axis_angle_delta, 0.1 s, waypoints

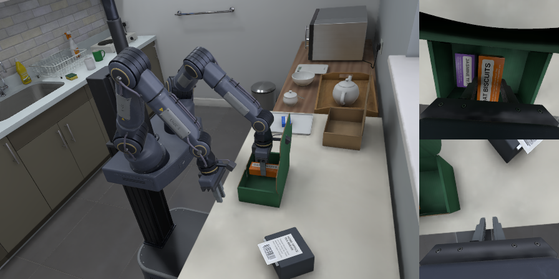R 405 -241 136, 17 0 -99, 0 -100 0, 15. L 503 -1 88, -1 0 -100, 3 -100 0, 48. Base. Camera 764 -940 899, -38 74 -55, 92 37 -14

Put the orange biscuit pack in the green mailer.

right position: 0.0 0.1 0.0; rotation: 0.06 -0.95 -0.31 0.3
left position: 0.0 0.1 -2.5; rotation: -0.24 -0.41 0.88 0.4; gripper: 4.7
base: 0.0 0.0 0.0
